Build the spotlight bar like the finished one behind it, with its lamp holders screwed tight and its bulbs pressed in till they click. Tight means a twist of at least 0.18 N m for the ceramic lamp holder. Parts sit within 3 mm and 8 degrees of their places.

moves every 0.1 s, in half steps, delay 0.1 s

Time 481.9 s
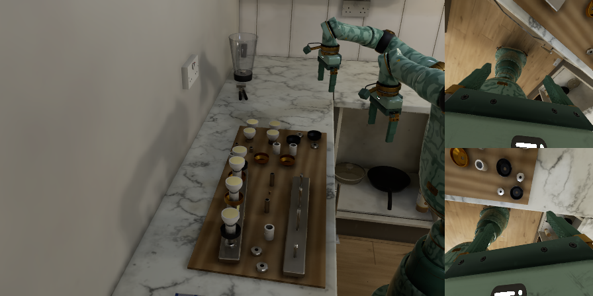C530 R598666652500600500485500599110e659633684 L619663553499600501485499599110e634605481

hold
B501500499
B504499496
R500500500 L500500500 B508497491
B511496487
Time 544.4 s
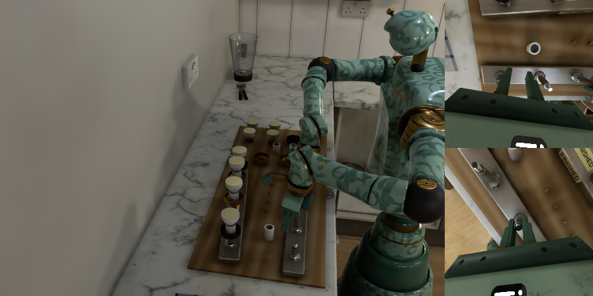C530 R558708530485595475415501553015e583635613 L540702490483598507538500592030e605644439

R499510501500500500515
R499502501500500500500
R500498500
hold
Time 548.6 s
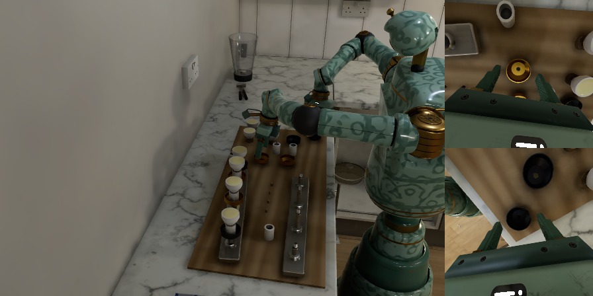C530 R591714650490598485416500554074e647640707 L533713609484598508538499592074e559644535

R500538500 L500540500
R499528499 L501528501500502500500
R501516499 L503518500
R503508500 L501508499
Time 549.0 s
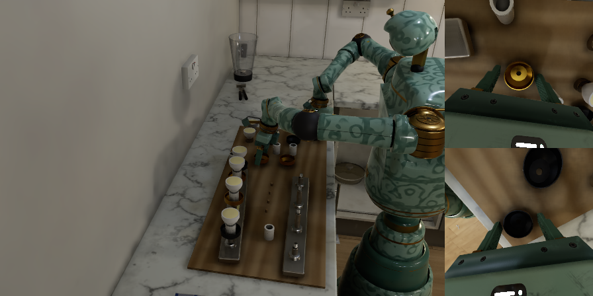C530 R591722649491598485416500554074e644643707 L533721609484598507539500592074e560649536

hold
R500500500
R500498500500500500477 L500500500500500500477
hold
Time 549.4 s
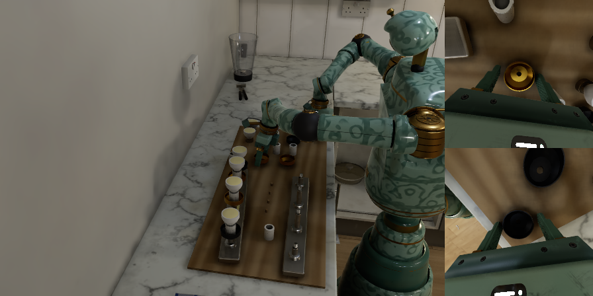C530 R591723649491598485416500554073e644643707 L532722609484598507539500592074e560649536

R500500500
hold
hold
R501500499500500500494 L501500499500500500495
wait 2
L501474499
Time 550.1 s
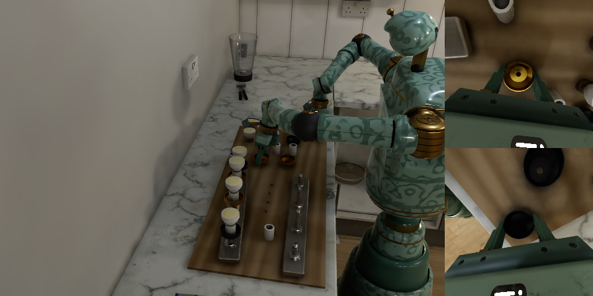C530 R591723649491598485416500554056e644643707 L532722609484598507539500592056e560649536

L501446496
L502426483
L506416467
L509418445
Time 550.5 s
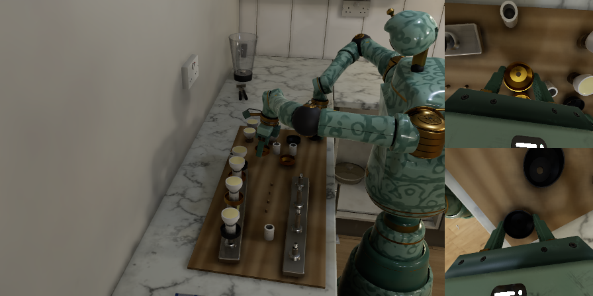C530 R591723649491598485416500554056e644643707 L533709606483598507539500592056e559643533

L514430425
L518446409
L518458401
L519470396
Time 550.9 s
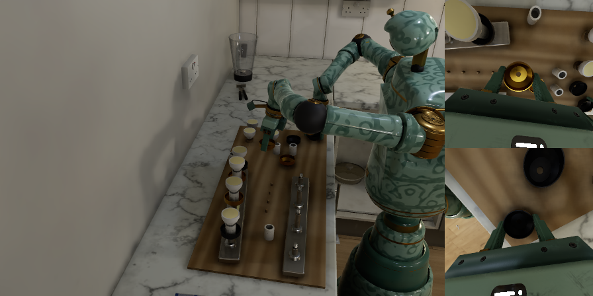C530 R591723649491598485416500554056e644643707 L536695589483598508539500592056e557632516

L519478393
L519480393
L520480392
L522480393
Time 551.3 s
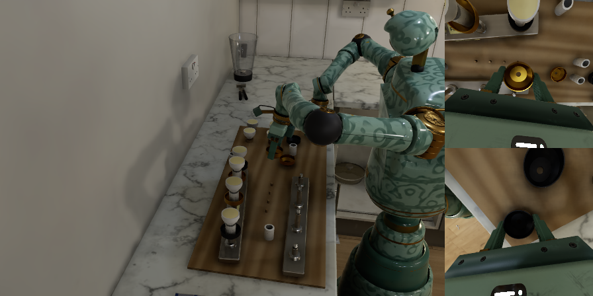C530 R591723649491598485416500554056e644643707 L539690566483598508539500592056e560627493

L520482395
L519482393
L519480393
L520482395
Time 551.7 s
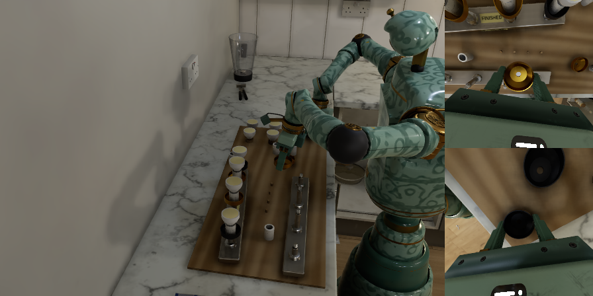C530 R591723649491598485416500554056e644643707 L543686542483598507539500592056e570627471

R500500500 L520482395
L519484393
L519488396
L516494411
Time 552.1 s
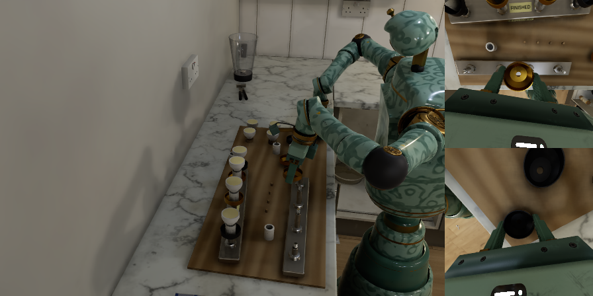C530 R591723649491598485416500554056e644643707 L547682519483598507539500592056e586631451

L513500429
L507508452
L505514472
L504512487
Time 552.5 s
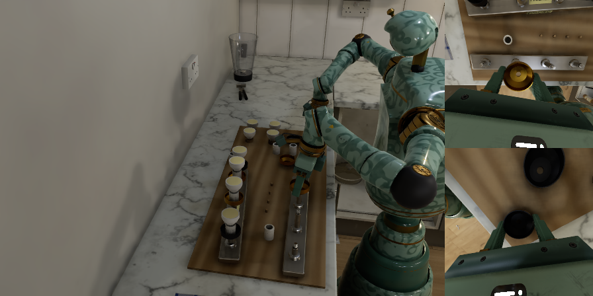C530 R591723649491598485416500554056e644643707 L550683505483598507539501592056e599637442

L501508496
hold
L500502500
hold
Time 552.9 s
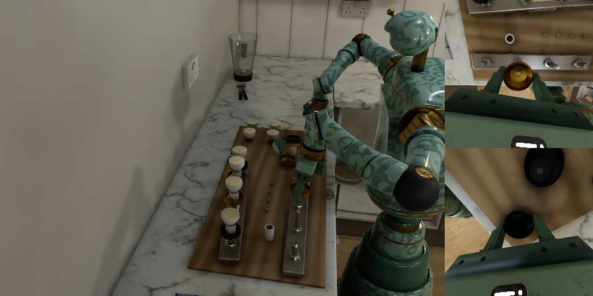C530 R591723649491598485416500554056e644643707 L550685504483598506539501592056e600638441

hold
hold
L501522501
L501542501
L500546500
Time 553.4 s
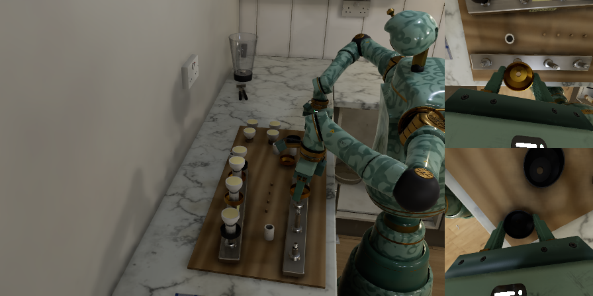C530 R591723649491598485416500554056e644643707 L550687504483598506539501592056e600639441

L500542500501500501500
L500532500
L503522500
L503516500
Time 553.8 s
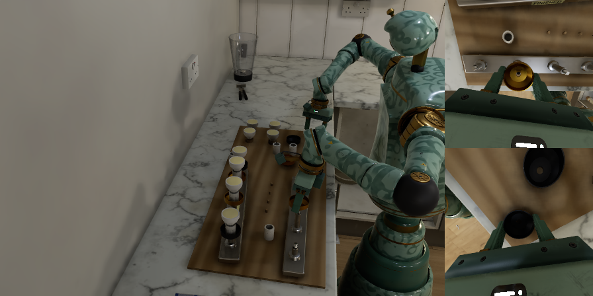C530 R591723649491598485416500554056e644643707 L550696504483598507539501592056e600641441

L500512500
L500506500
hold
hold
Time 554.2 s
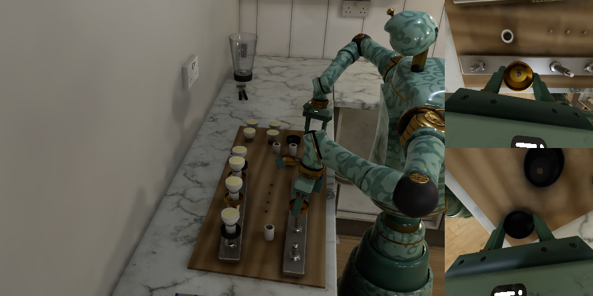C530 R591723649491598485416500554056e644643707 L550699505483598507539501592056e600642441

L500508500
L500516500
L500512500
L500504500500500500516
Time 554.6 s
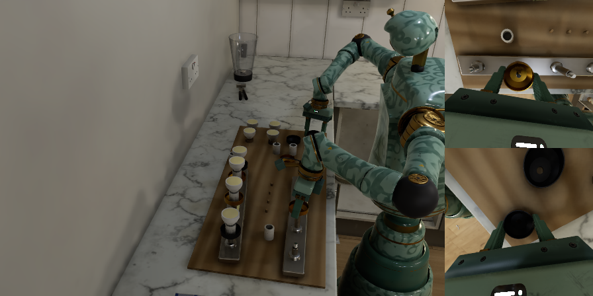C530 R591723649491598485416500554056e644643707 L550701505483598507539501592056e600642441

hold
hold
hold
hold
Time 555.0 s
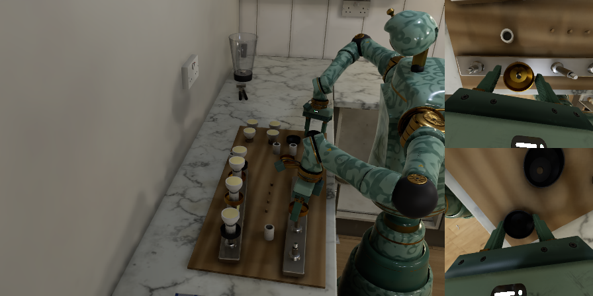C530 R591723649491598485416500554056e644643707 L550702505483598507539501592072e600642441

hold
R500476497 L501488501500504500500
R498448493500502500500 L501476501501512501500
R495430479500504500500 L500470503502520504500
R491422461500504500500 L499472507502526504500
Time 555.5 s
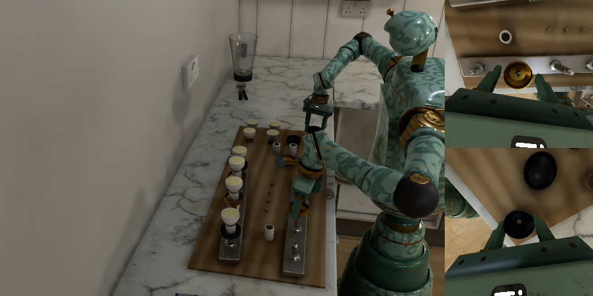C530 R590715648490598485416500555056e645641707 L550698505482598508545500589072e601642441

R480428440500504500500 L496476513503530503500
R474442420500504500500 L495478517504532504500
R470458407500506500500 L495482523504534504500
R469468402499506501500 L495486526504534504500e486490506
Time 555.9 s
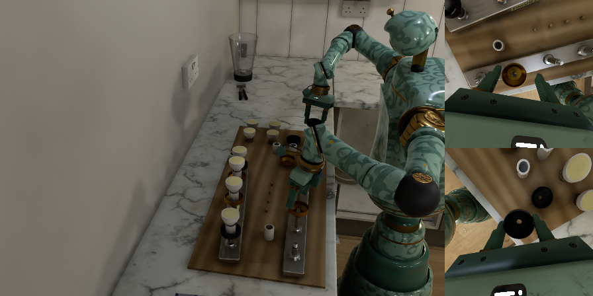C530 R586701634490599486418500558056e633632703 L549693508482597514564501577072e601641440

R468476400497506500500 L494490530504532504500e485488507
R469482399497506500500 L495492531504532504500
R469484399499504501500 L496496530504532504500
R468482397499504501500 L495496528506532503500
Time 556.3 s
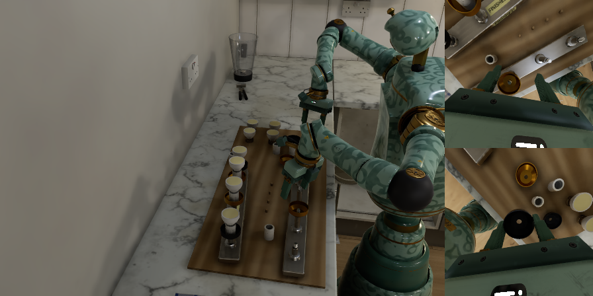C530 R580696612490599487421500561056e611623688 L548691515484596521582501558072e598639442

R468482397497506500500 L495496526504528501500
R469482399497506500500 L496496521503524503500
R468482400499506501500 L500498514503518503500
R468484400499506501500 L502500507503512500500
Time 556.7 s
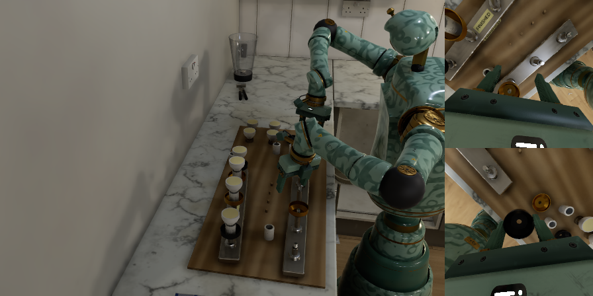C530 R573692589490599487424501565056e596617667 L546691520487596527592501540072e594639444

R468484397499504501500 L500500503
R468488400499504501500
R473494416497504503500
R477500434496504502500
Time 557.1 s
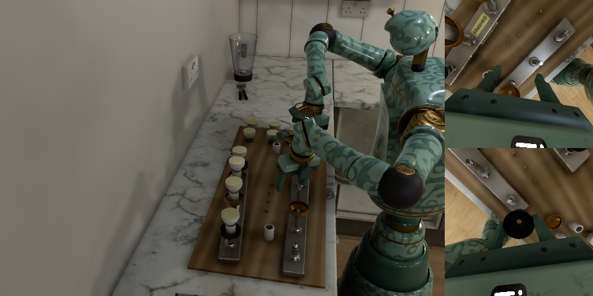C530 R567690567489599488426500567056e588615645 L546691521488595528593501536072e593639445

R483508457
R490514476499502501500
R494512489
R497508497
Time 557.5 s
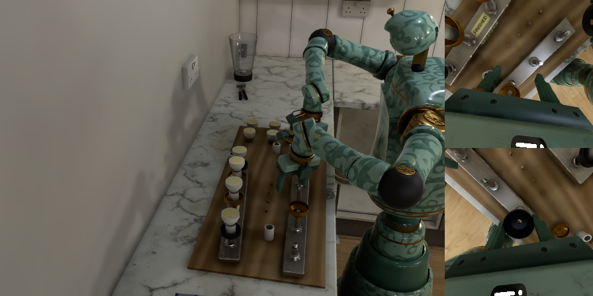C530 R564692559489599487427501569056e585617635 L546691521488595528593501536072e593639445

hold
hold
hold
hold
R501522501
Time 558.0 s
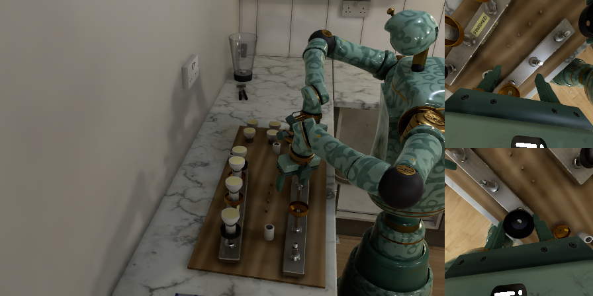C530 R564693558488598487427501569056e585618634 L546691521488595528593501536072e593639445

R501544501501502499500
R501548501
R500542500
R501532501
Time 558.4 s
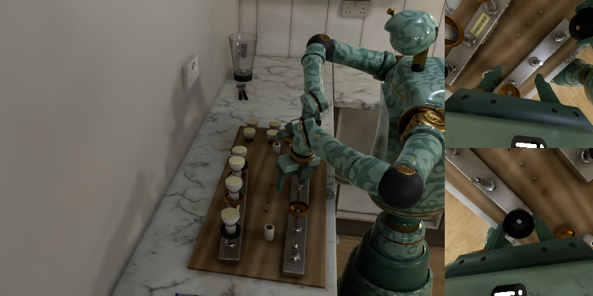C530 R564700559489599488428501570056e584622633 L546691521488595528593501537072e593639445

R501524501
R500516500
R500512500
R501508501
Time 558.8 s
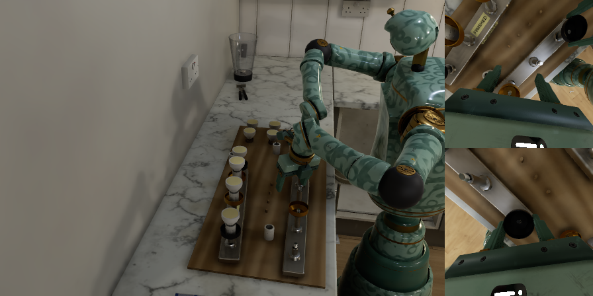C530 R564706559489599487428501569056e583626633 L546691521488595528593501536072e593639445

hold
hold
hold
R500506500
R500514500
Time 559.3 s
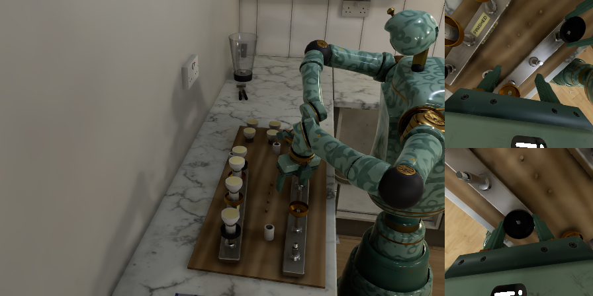C530 R564707559489599487428501569056e582626633 L546691521488595528593501536072e593639445

R500512500
R500504500500500500516
hold
R500502500
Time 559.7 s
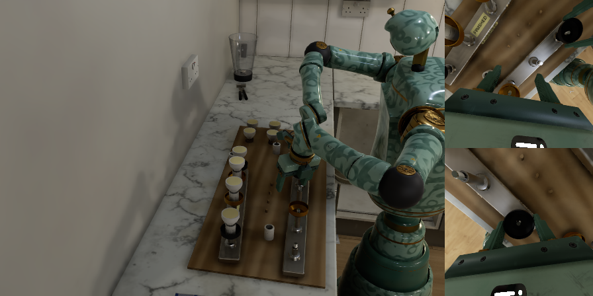C530 R564709559489599487428501569072e582628632 L547691521488595528593501536072e593639445

hold
hold
hold
R500474503499500501500
R497450511 L502500504500500500503
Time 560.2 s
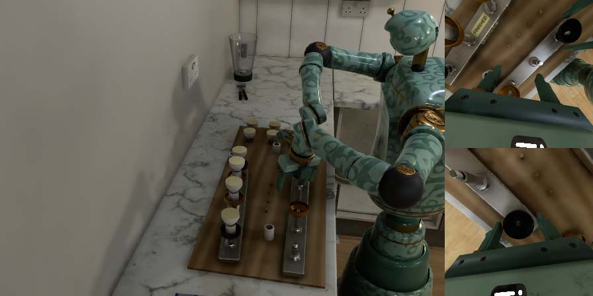C530 R564710559489599488428501569072e582628632 L546691521488595528593501536072e593639445

R492444537499500501500 L506500525
R486450567499500501500 L511502549
R478466590499500501500 L513504573
R475484601499500501500 L515504589e438476551
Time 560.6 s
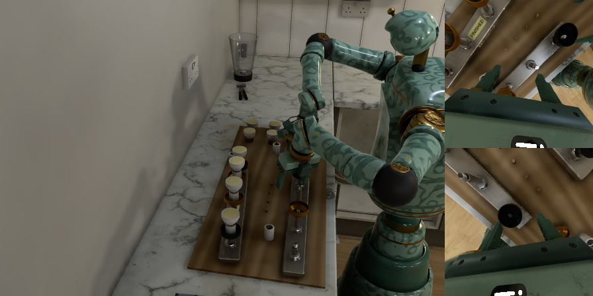C530 R562699566487598486428500569072e585621642 L548691526488595528593501536075e590638447

R476496604499500501500 L516506596
R477500605497500503500 L519506599
R477502605 L519506601
R474504605499500501500e540510574 L518504603
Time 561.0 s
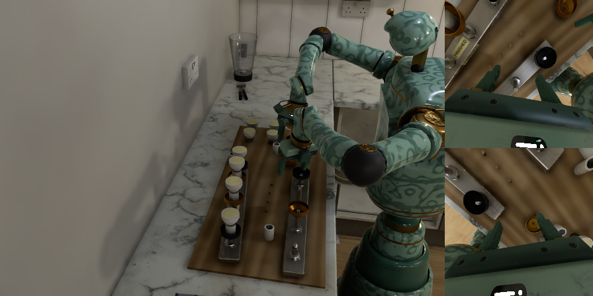C530 R556697589486598484428501569072e591623663 L551693547489595528593501536075e575633461

R476504604499500501500e543516571 L516504601
R477504602500500503500e544520567 L519506601501500501500
R476504604500502503500 L518506603
R476502604497502503500 L516504601
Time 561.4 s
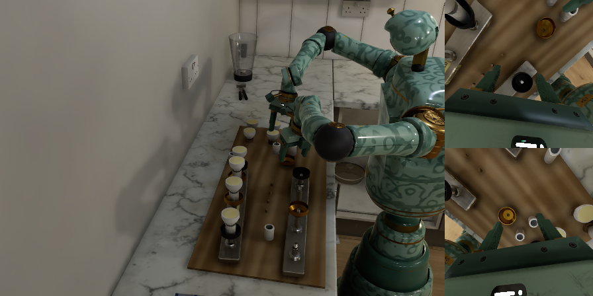C530 R550698612484597482428501569072e601627680 L555694570488595528593501536075e563630483

R476502604 L516504601
R476502604500500503500 L518504603
R477502602500500503500 L518504603
R477504602499500501500 L515504603
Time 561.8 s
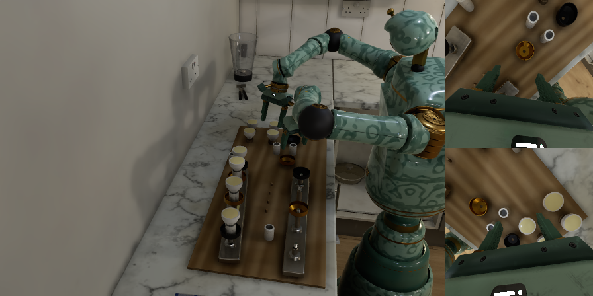C530 R543698635482596481428500569072e610632690 L560696593489595528593500536075e557629506

R477504602497500503500 L515506603
R477506600 L516506601
R481508590500500503500 L516508601
R483510573 L516514601
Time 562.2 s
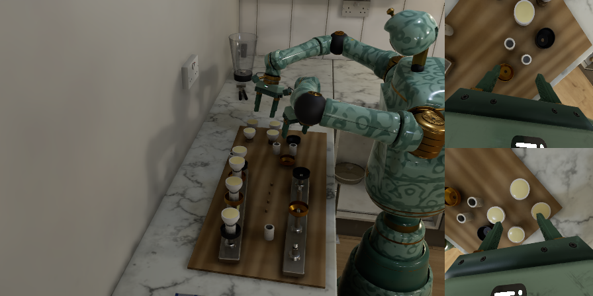C530 R538699658480596479428500569072e617637696 L564697616489595528593500536075e559631530

R488514550499502501500e501506501 L516526599
R492514526 L513536590
R497508509 L510544565
L505548538
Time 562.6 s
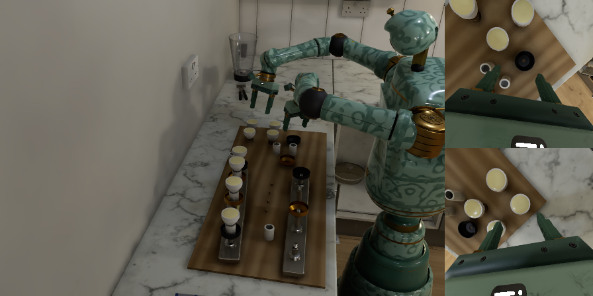C530 R534702670479595478428500570072e617640696 L568703638489595528593500536075e567638551

R501500499 L500538517
L499526504
L499514501
L500506500
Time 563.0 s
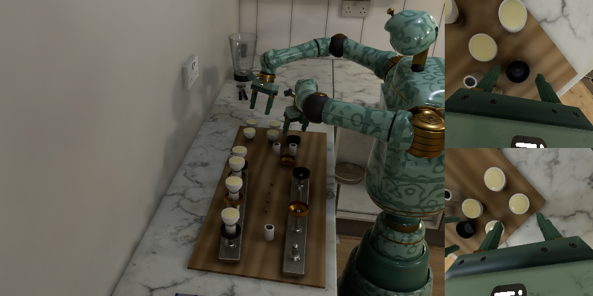C530 R534703670479595478428500570072e617640696 L568711643489595528593500536075e570644556

hold
hold
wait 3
R500498497
hold
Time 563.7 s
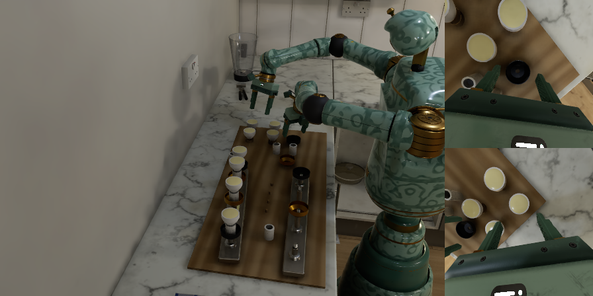C530 R534703670479595478428500570072e617640696 L568712643489595529593500536075e570645556

hold
hold
L500520500
L500540500
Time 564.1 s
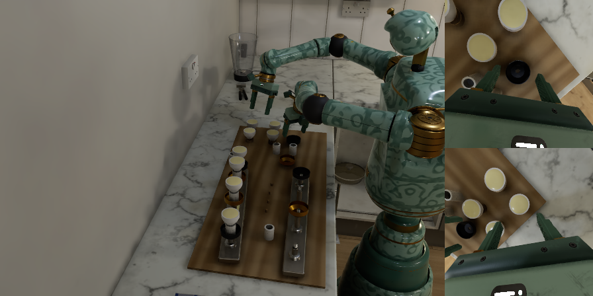C530 R534703670479595478428500570072e617640696 L568713643489595529593500536075e570645556

L501540499
L501528499
L501516499
L500508500
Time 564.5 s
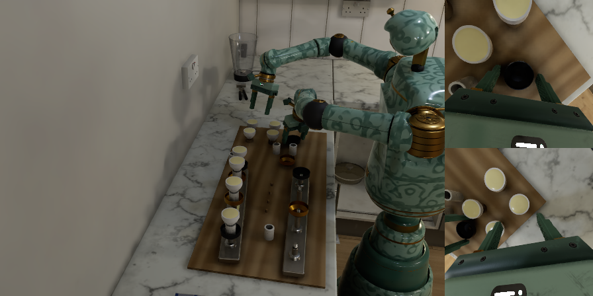C530 R534703670479595478428500570072e617640696 L568721643489595529593500536075e570650557

hold
hold
L501498499499500501476
L501500499
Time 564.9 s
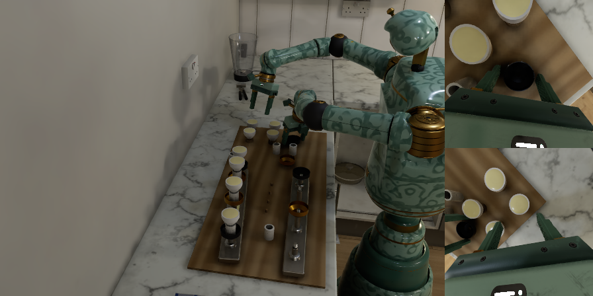C530 R534703670479595478428500570072e617640696 L568721643489595529593500536075e571651557

L501500499500500500500
hold
hold
hold
L500476497500498500500
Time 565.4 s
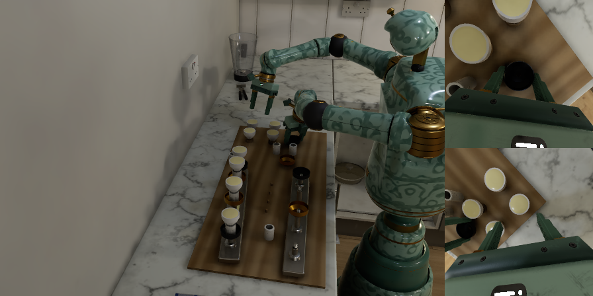C530 R534703670479595478428500570072e617640696 L568721643488595528593501536057e571651557

L498448493500494500500
L497428480500488500500e487440482
L493418463500484500500
L491426437500480500500
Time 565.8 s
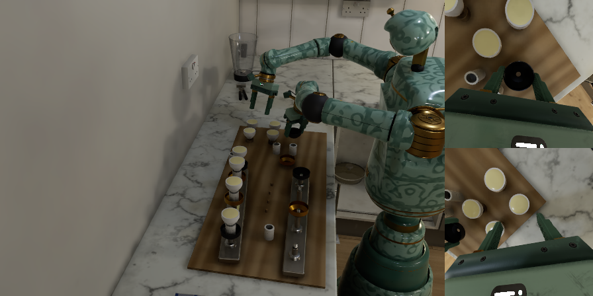C530 R534703670479595478428500570072e617640696 L568709640486595528591501542057e569643555

L490442415499480499500
L486460401499480499500
L486474396499478499500
L488484391499478499500
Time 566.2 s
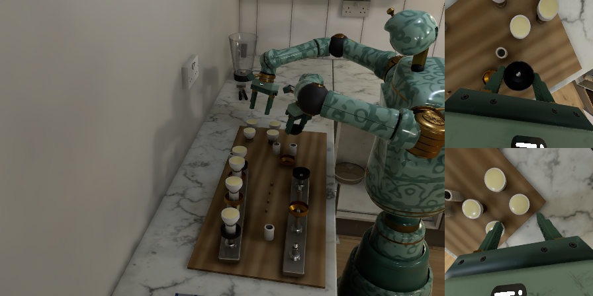C530 R534703670479595478428500570072e617640696 L565698621482595526583500556057e563629540

L486490390499480499500
L486494390499480499500
L486494390499478499500
L488494391499478499500
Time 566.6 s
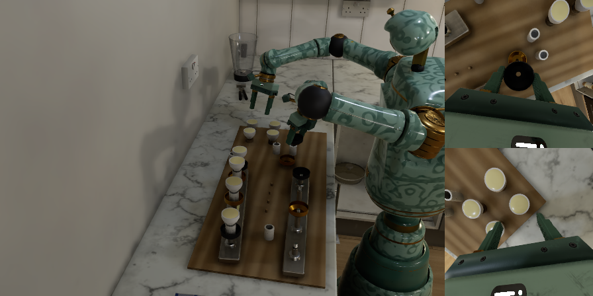C530 R534703670479595478428500570072e617640696 L561696598479595523573500568057e559622519

L488494391499480499500
L488494391499480499500
L488494389497478500500
L486494390497478500500
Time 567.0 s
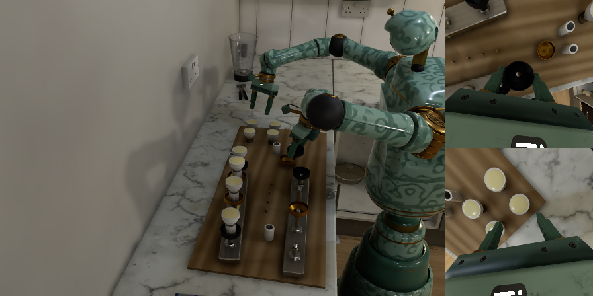C530 R534703670479595478428500570072e617640696 L558694574476595520561499579057e561619497

L488494391499480499500
L488494391500480500500
L486494390500478500500
L488494391499478499500
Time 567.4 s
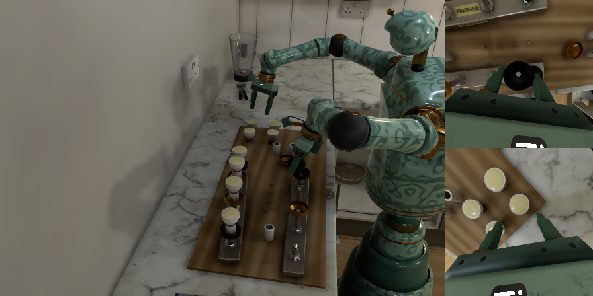C530 R534703670479595478428500570072e617640696 L555693550473595516548499588057e570620474

L488494391499480499500
L488494391499480499500
L488494391499478499500
L488494391497478500500
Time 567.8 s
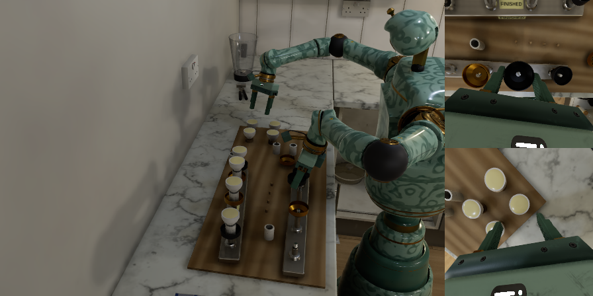C530 R534703670479595478428500570072e617640696 L551691526472595512534499594057e586627453

L486494393497480500500
L485494391499478499500
L485496389499478499500
L486500390497480500500
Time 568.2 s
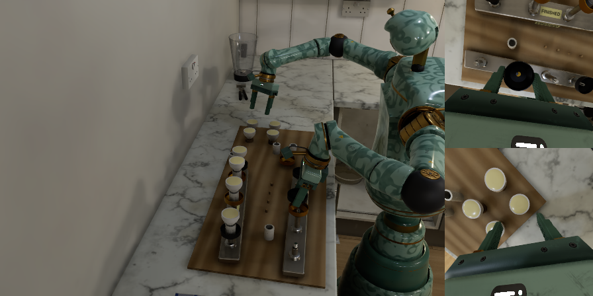C530 R534703670479595478428500570072e617640696 L548690502470595507518499598057e604638439

L486504393499480501500
L488510408500482500500
L491516428499484499500
L495522453497488500500
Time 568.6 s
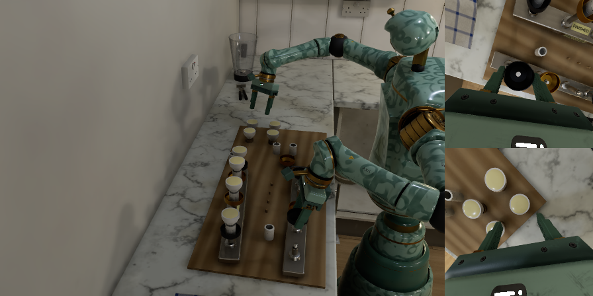C530 R534703670479595478428500570072e617640696 L545691480470595503504498600057e618649435

L498522476497494500500
L501516490500496500500
L501510496
hold
